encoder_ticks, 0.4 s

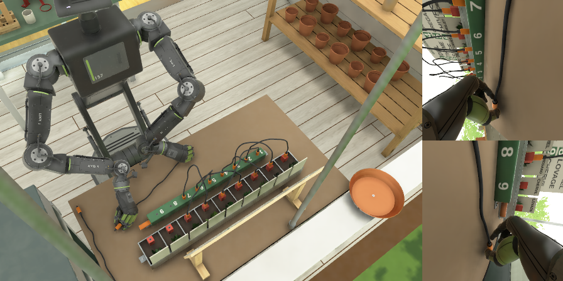R joints 66 33 -107 92 4 -79 52, 558 -244 811, 29 -74 -61, 93 36 1, 12, tips 14 28 124, 15 66 126, 7 44 74, -10 40 66, -21 39 60. L joints 76 4 -124 86 52 -112 93, 421 155 811, -23 76 -61, -95 -30 -1, 12, tips 14 -28 124, 15 -66 125, 7 -43 74, -10 -40 66, -22 -39 60. Torso joints 444. Base. Camera 1132 -247 2206, -43 31 -85, 56 83 3
2804,2421,828,3091,2088,1146,2637,12,14,28,124,15,66,126,7,44,74,-10,40,66,-21,39,60,2911,2091,636,3023,2634,776,3106,12,14,-28,124,15,-66,125,7,-43,74,-10,-40,66,-22,-39,60,444,0,0,2048

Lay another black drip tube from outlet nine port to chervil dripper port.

2801,2426,827,3090,2085,1151,2640,0,15,36,124,16,55,125,7,44,74,-10,40,65,-21,39,60,2907,2093,634,3023,2631,780,3108,0,15,-36,124,16,-61,125,6,-43,74,-10,-40,66,-21,-39,59,443,0,0,2048
